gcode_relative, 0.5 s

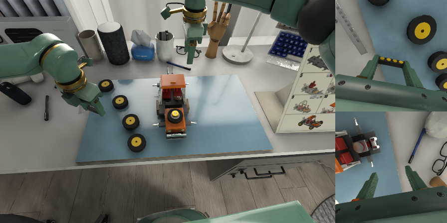R 669 -165 132, 0 0 -100, 99 -10 0, 65. L 533 193 50, 0 0 -100, -52 -85 0, 55. Base. Head -9 56. Camera 213 -11 457, 55 -9 -83, -16 -99 0

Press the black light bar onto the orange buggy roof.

T1 G91 G1 X0.4 Y0.0 Z-0.2
T2 G91 G1 X-0.1 Y-91.8 Z74.7 A-0.1 B0.1 C-51.5 S45.5
